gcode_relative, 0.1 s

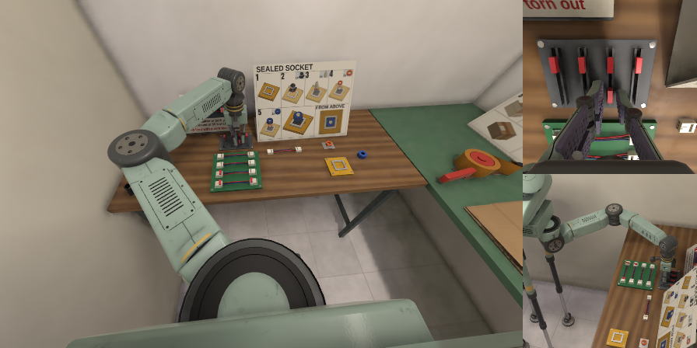R 818 35 814, 0 0 -100, 0 -100 0, 17. Base. Camera 230 -7 1325, 60 -6 -79, -9 -100 0

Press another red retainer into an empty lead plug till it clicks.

G91 G1 X0.0 Y0.0 Z0.0 A0.0 B0.0 C0.0 S0.5
